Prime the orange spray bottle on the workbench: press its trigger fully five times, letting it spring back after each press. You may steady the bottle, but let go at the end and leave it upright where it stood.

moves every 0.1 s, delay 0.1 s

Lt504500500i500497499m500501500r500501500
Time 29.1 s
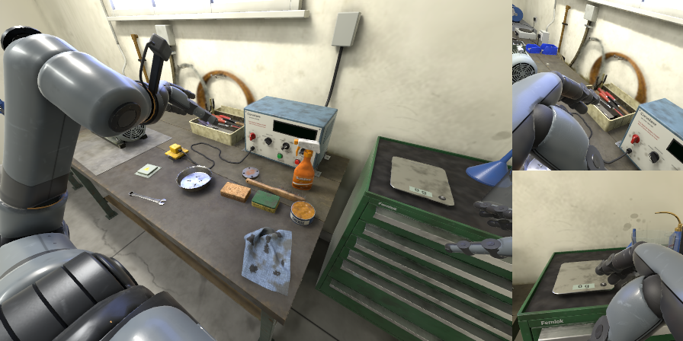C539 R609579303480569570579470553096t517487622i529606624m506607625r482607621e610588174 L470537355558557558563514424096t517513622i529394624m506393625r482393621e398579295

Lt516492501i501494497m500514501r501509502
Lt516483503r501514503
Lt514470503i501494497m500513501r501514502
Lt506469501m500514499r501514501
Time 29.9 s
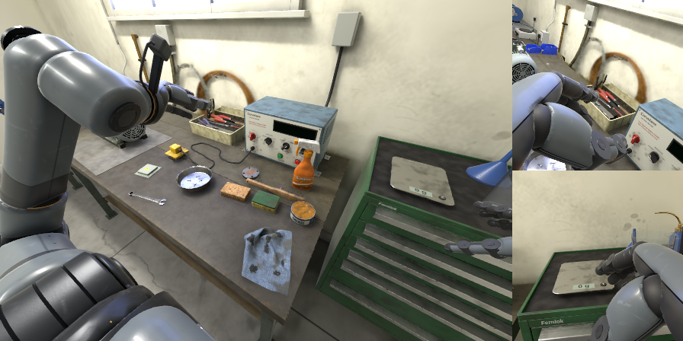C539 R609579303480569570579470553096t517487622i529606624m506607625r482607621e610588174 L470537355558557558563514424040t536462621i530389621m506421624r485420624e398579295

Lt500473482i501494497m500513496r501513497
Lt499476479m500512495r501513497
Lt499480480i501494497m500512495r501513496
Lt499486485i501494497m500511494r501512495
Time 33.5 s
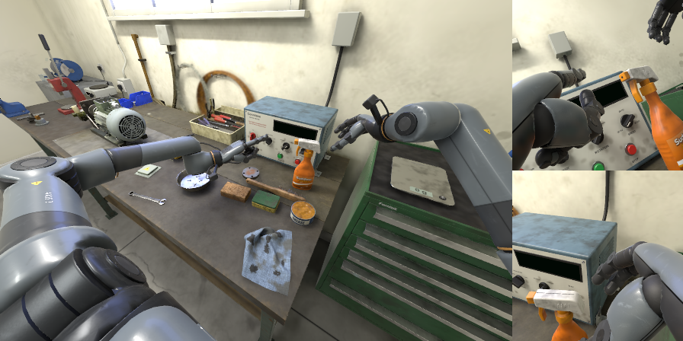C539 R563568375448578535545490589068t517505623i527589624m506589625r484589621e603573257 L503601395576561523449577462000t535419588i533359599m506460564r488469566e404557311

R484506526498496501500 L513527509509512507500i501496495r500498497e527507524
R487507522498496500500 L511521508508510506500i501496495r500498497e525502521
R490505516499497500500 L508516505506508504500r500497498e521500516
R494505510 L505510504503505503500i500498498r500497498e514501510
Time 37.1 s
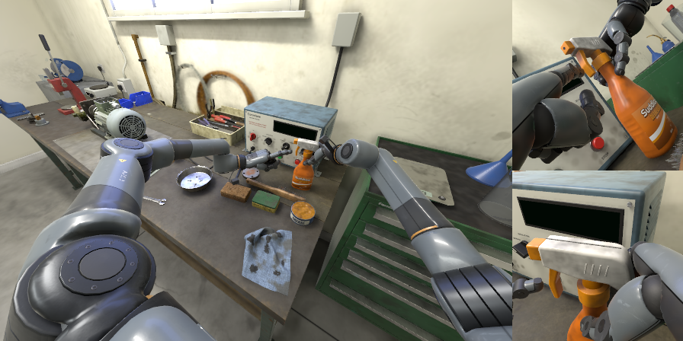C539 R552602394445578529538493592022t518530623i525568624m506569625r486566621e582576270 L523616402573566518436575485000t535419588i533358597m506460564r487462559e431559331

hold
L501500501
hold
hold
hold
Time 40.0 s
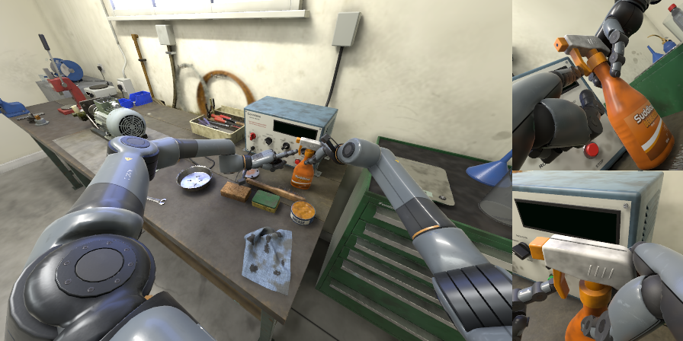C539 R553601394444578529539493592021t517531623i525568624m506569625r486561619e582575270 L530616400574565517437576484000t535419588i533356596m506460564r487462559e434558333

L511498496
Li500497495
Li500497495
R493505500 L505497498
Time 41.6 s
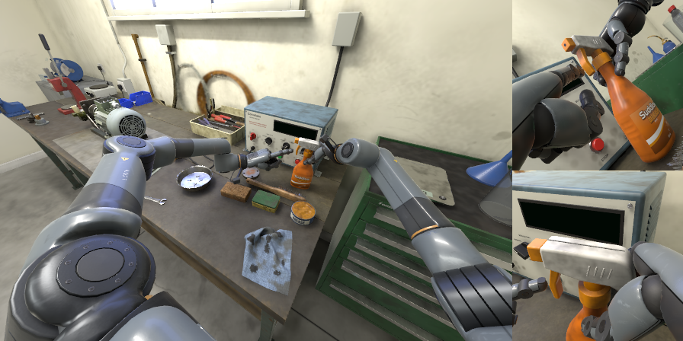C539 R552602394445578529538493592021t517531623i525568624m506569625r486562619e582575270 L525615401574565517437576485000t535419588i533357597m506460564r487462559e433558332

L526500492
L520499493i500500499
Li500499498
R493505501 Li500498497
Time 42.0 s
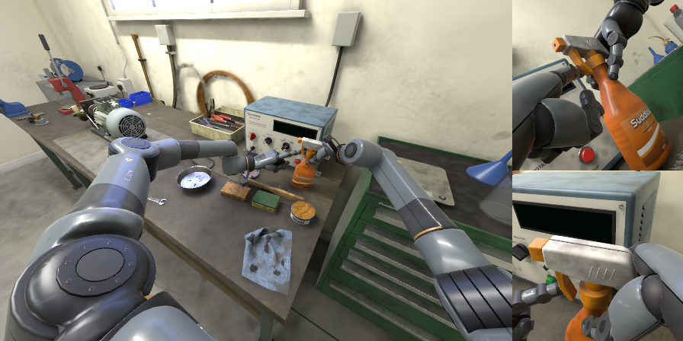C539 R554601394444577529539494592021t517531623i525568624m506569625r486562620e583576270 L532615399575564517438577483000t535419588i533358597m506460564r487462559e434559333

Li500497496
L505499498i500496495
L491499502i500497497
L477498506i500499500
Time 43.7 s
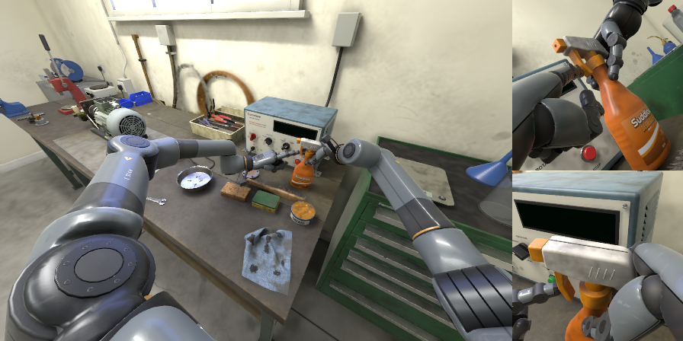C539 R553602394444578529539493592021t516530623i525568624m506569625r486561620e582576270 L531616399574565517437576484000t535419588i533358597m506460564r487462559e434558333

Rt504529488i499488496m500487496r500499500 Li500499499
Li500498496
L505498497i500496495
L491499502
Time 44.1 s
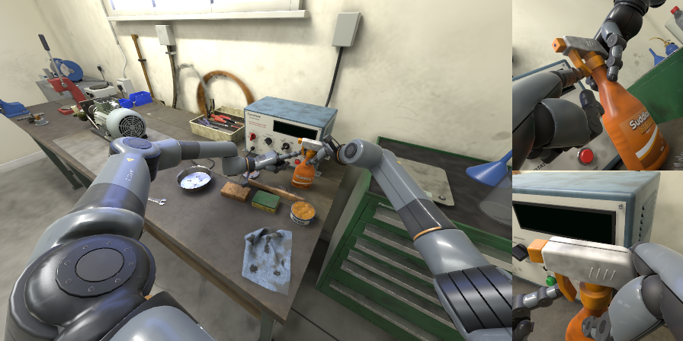C539 R554602394444577530539493592021t516530623i525567624m506569625r486562620e583576270 L532616399575564517439577483000t535419588i533359599m506460564r487462559e435559333

L477499506
L476498507i500496495
R498505500 L481500506i500497495
L491500504i500500499
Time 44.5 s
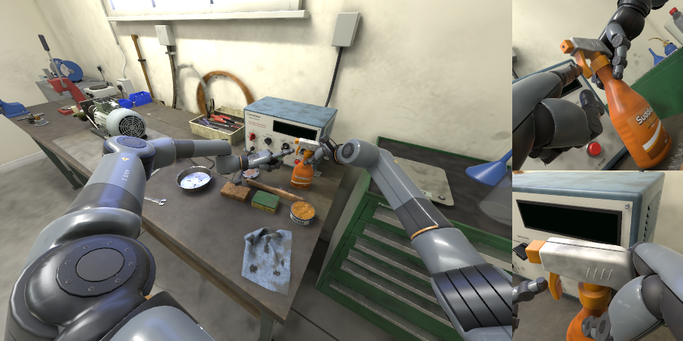C539 R552602394444578529538493592021t517530623i525568624m506569625r486562619e582575270 L524616401575564517437576484000t535419588i534354593m506460564r487462559e432558332

hold
hold
hold
L512500497
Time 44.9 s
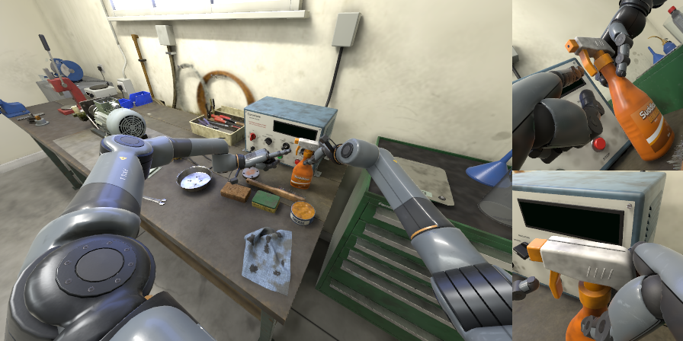C539 R552602394445578529538493592021t517530623i525568624m506569625r486561620e582575270 L522615401574565517437576485000t535419588i533356596m506460564r487462559e432557332

L523500493
L529500491
L526500491i501496495
R497505500 L520500493
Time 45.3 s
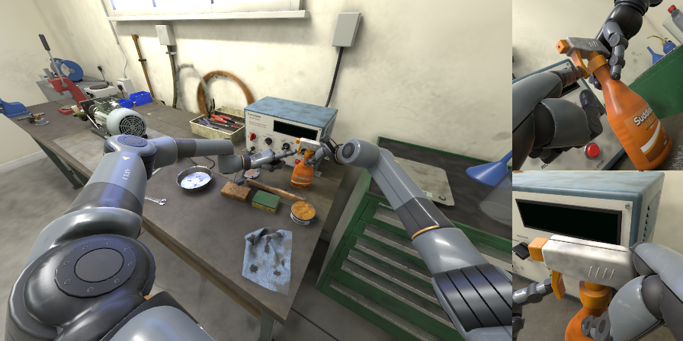C539 R553602394444578529539493592021t517530623i525568624m506569625r486561620e582575270 L529615400574565517437576484000t535419588i533357596m506460564r487462559e434558332

hold
Li500496495
hold
L505496498i500497495
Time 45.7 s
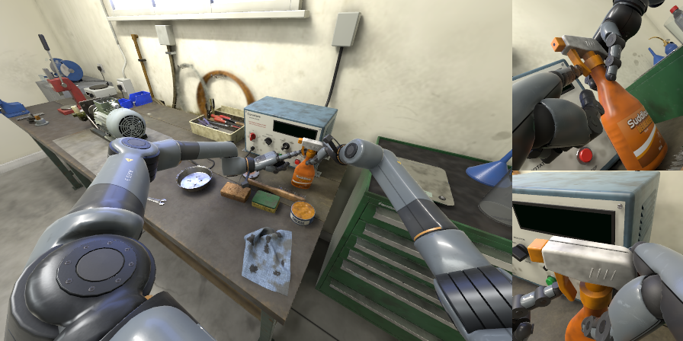C539 R554602394443577529539494592021t516530623i525568623m506569625r486562620e583576270 L532616398575564517438577483000t535419588i534355594m506460564r487462559e434559332

L492496503
R493505500 L478497508i500498496
L477498509i500501500
L481501507i499505506
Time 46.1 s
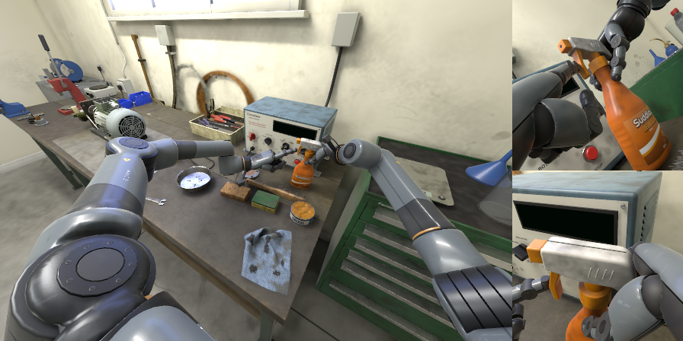C539 R552602394444577529538493592021t516530623i525568624m506569625r486562620e582576270 L527615400575564517438577484000t535419588i534353590m506460564r487462559e433558332

L491501504
Li500502504
hold
L500500500
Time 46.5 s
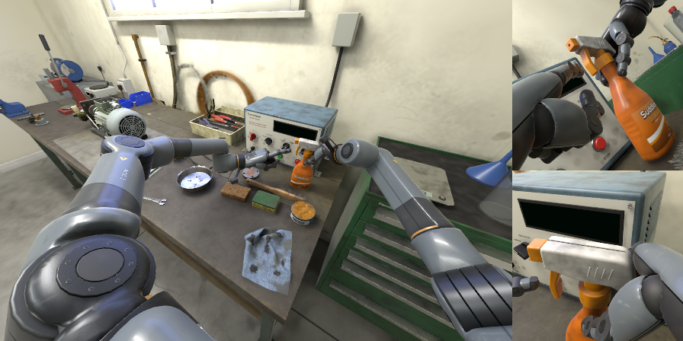C539 R552602394445578529538493592021t517530623i525568624m506569625r486561620e582575270 L522615402574565517437576485000t535419588i533357596m506460564r487462559e432557332

Rt502522492i499491498m500490497 Lt498515517i498517516m500502517r501503515
R501504500t501508498i500497499m500497499 L498500500t486558535i494554529m500477553r499482551
R501502500t500499500i500501500m500501500r500501500 L496500500t485570533i494551525m500457556r497450559
R501500500t500499500i500501500m500501500r500502500 L492500500t486561520i497531513m500447541r496443544
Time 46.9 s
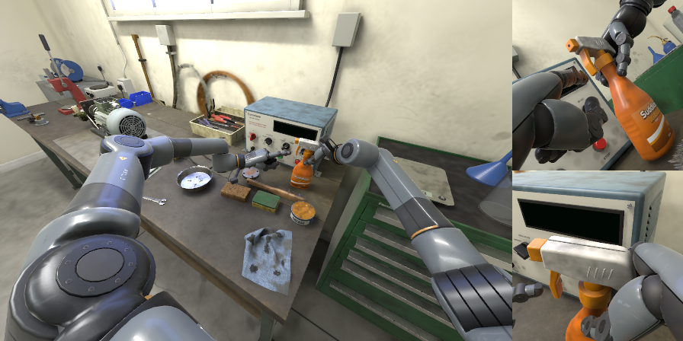C539 R552602394445578529538493592022t517530623i525568624m506569625r486561620e582575270 L522615402574565517436576485000t533433604i531374612m506462584r488466577e432557332

R501498500t499498500i500501500m500502500r500503500 L488499499t491544504i500502502r496457515
R501496500t500498500i500502500m500502500r500503500 L483497498t496529499i501490500m500473504r498473503
R501494499t500493500i501506500m500505500r499508501 L479495497m500481500r498482500
R501493499t500486500i501514501m500510500r499514501 L476492496t499510498i501495499
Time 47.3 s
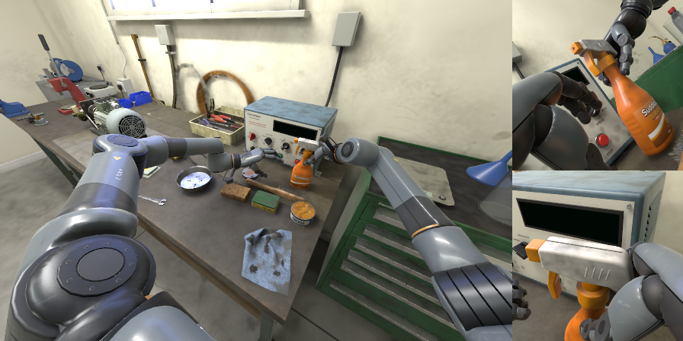C539 R552601394445578528538494592027t517527623i526571624m506571625r486564620e582575270 L517615401574565517436576485079t518501625i528401625m506408625r483407622e428556330

R502491498t500482500i502519500m500514499r499515501 L475489495
R504483498t500483500i502518500m500514499r498518501 L474487495
R506475497i501509500r499513500 L474485495
R507467496i500501500 L475482495t500501500
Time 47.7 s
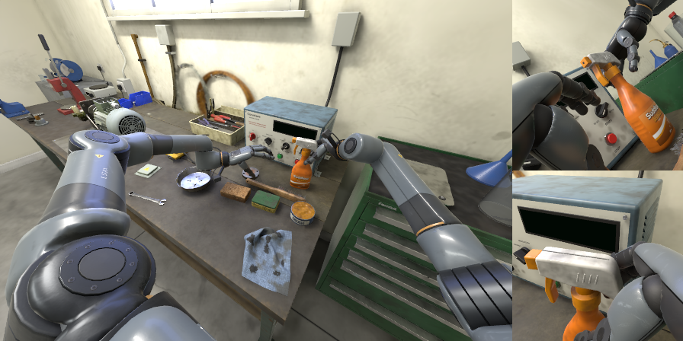C539 R553597393445578528538494592060t517511623i527589624m506585625r484580621e584573270 L506611399574565517436576484096t517510623i529396624m506395624r482395621e422551326

R508462494i500497500 L476480494
R508461489i500497500 L478480494
R508462482r500501500 L480481495
R508467471e524502484 L483481496
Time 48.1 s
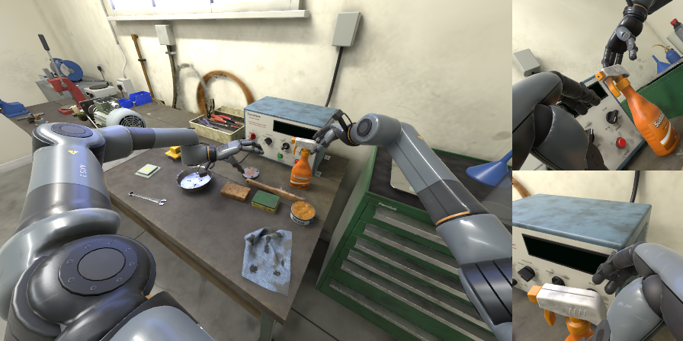C539 R556582391445578529539494592068t517505623i528590624m506589624r484589621e588568269 L496603397574565517437576484096t517511622i529396624m506395624r482395621e415545321

R507474460 L486483497
R506480452 L488486497
R504485451 L491488497
R502490458 L494491498
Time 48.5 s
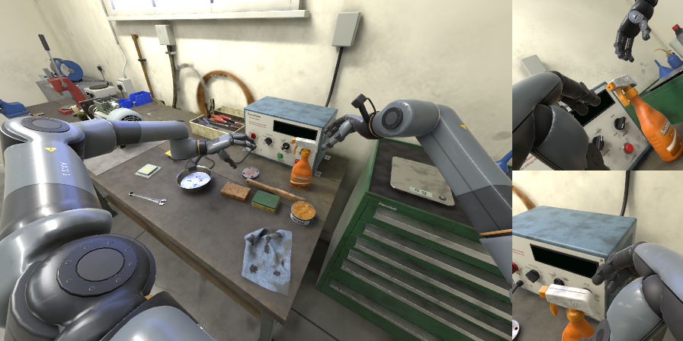C539 R559570375445578529539493592068t517505623i527589624m506589624r484589621e600570260 L489596396574565517436576485096t517511622i529396624m506395624r482395621e411541317

R501494468 L496495499
R500498482
L499500501
L500500501
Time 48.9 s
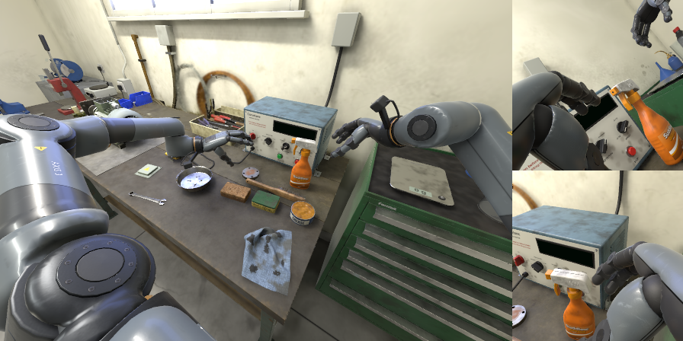C539 R560567361445578529539493592068t517505623i527589624m506589624r484589621e608572252 L487593395574565517437576485096t517511622i529396624m506395624r482395621e410540316

hold
hold
hold
L500499499
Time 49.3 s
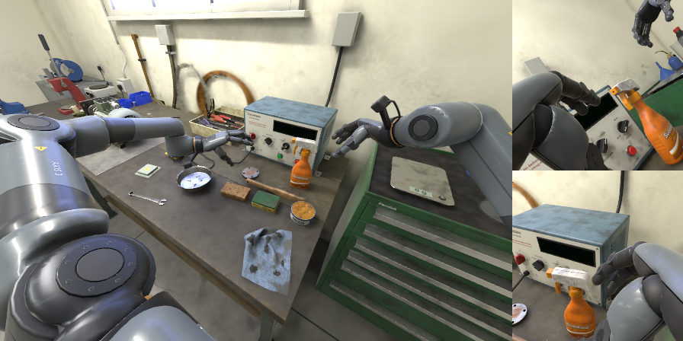C539 R559567361445578528539494592068t517505623i527589624m506589624r484589621e608572252 L487593395574565517437576485096t517511622i529396624m506395624r482395621e410540315

hold
hold
L500500499
hold
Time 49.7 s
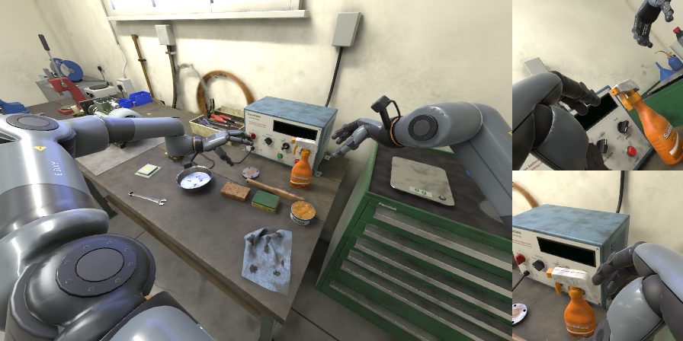C539 R559567361445578528539494592068t517505623i527589624m506589624r484589621e608572252 L487593395574565517437576485096t517511622i529396624m506395624r482395621e410539315

hold
hold
hold
hold
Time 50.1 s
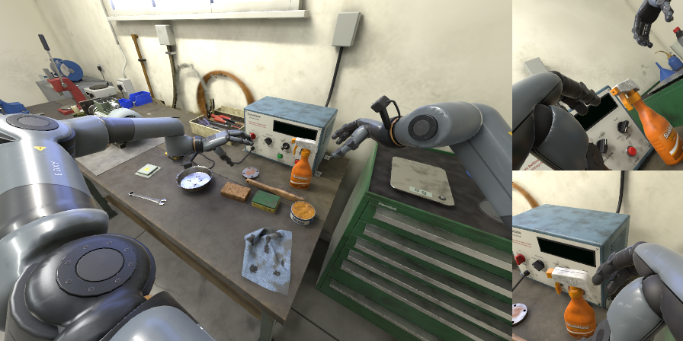C539 R559567361445578528539494592068t517505623i527589624m506589624r484589621e608572252 L487593395574565517437576485096t517511622i529396624m506395624r482395621e410539315

done
